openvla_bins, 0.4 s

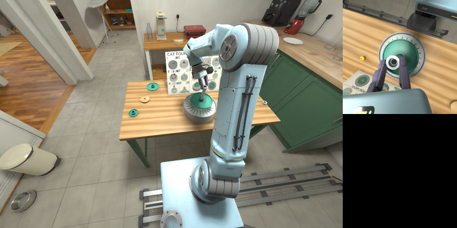R 175 -150 630, 35 86 37, -80 48 -37, 28. Base. Camera 1491, 0 -60 -80

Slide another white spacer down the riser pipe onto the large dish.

128 132 133 128 128 128 68 128 128 128
